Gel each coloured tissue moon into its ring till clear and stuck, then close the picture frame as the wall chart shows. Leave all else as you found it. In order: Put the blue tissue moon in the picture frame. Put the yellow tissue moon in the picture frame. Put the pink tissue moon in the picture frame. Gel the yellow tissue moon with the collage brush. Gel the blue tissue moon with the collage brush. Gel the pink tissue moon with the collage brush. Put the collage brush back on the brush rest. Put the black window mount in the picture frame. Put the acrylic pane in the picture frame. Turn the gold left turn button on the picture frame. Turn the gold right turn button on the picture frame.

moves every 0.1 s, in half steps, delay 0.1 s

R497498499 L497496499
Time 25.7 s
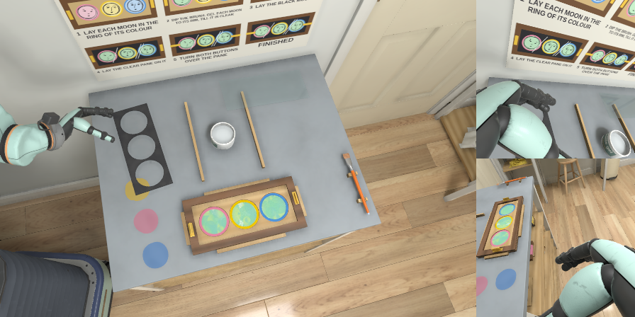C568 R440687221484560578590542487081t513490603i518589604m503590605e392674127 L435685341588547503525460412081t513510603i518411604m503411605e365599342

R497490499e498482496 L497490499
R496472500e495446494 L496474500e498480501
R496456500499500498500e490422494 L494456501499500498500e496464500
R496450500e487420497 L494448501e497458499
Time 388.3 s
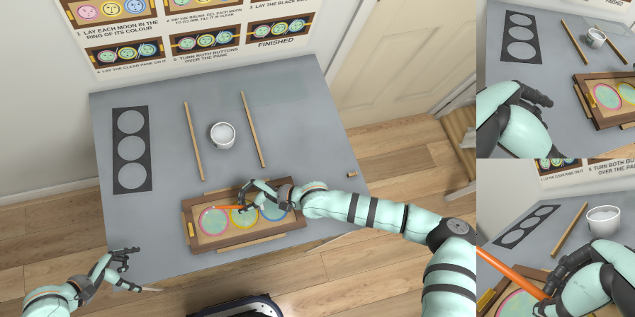C568 R511723305424551459462517591002t511519606i517533595m505533592e616672273 L451713264584554495519461410061t513511603i513411604m505463563e391669177

hold
hold
hold
hold
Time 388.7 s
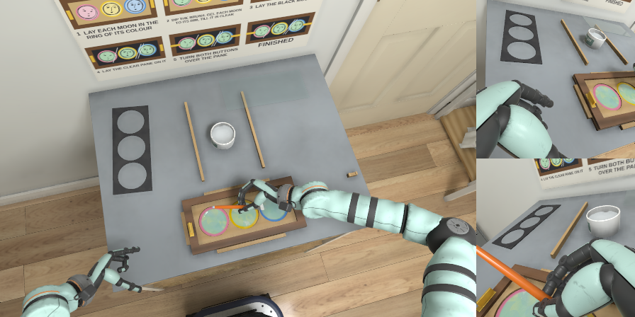C568 R511723305424551459462517591002t511519606i517533595m505533592e616672273 L451713264584554495519461410061t513511603i513411604m505463563e391669177

hold
hold
hold
hold
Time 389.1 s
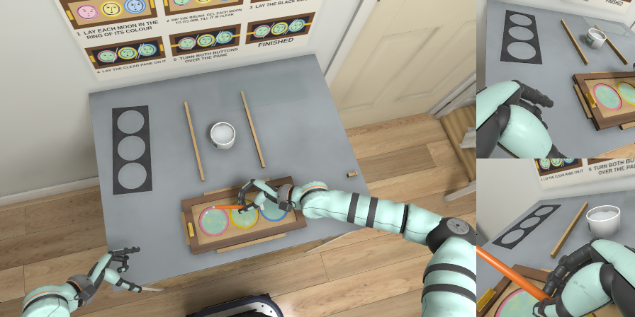C568 R511723305424551459462517591002t511519606i517533595m505533592e616672273 L451713264584554495519461410061t513511603i513411604m505463563e391669177

hold
hold
hold
hold
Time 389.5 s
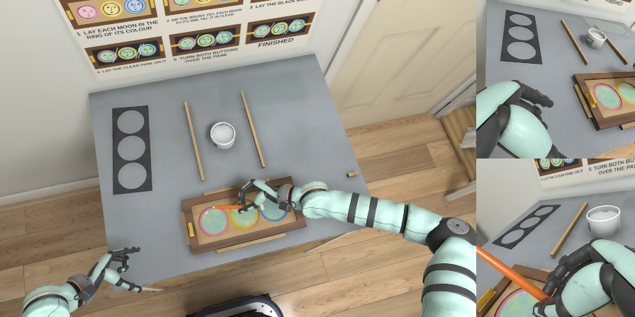C568 R511723305424551459462517591002t511519606i517533595m505533592e616672273 L451713264584554495519461410061t513511603i513411604m505463563e391669177

hold
hold
hold
hold
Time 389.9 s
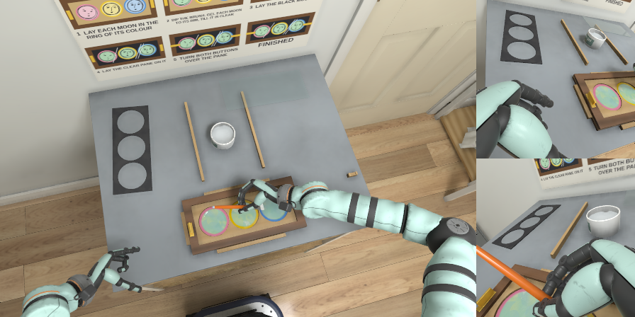C568 R511723305424551459462517591002t511519606i517533595m505533592e616672273 L451713264584554495519461410061t513511603i513411604m505463563e391669177

hold
hold
hold
R496480504
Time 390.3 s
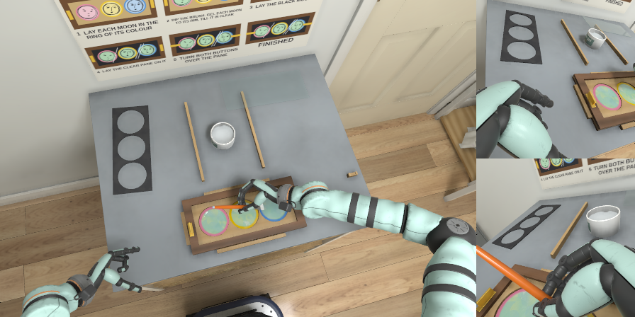C568 R511723305424551459462517591002t511519606i517533595m505533592e616672273 L451713264584554495519461410061t513511603i513411604m505463563e391669177

R492460515
R487446529503502501500
R479442544505504502500
R469456564510510502500
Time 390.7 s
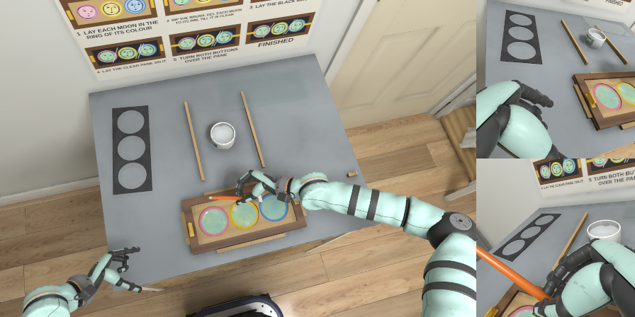C568 R508713312424552461463515592002t511519606i517533595m505533592e614667276 L451713264584554495519461410061t513511603i513411604m505463563e391669177

R462474581516516501500
R461486588519520502500
R460490591521522501500
R460492591521522501500
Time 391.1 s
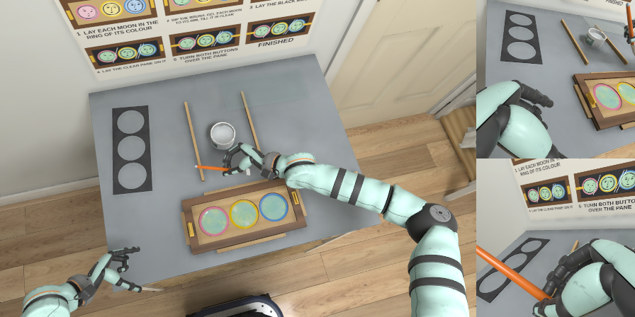C568 R499710332419555478476503597002t511519606i517533595m505533592e602671280 L451713264584554495519461410061t513511603i513411604m505463563e391669177

R460492591521522501500
R460494589521522501500
R461496584521520501500
R470510566516516501500
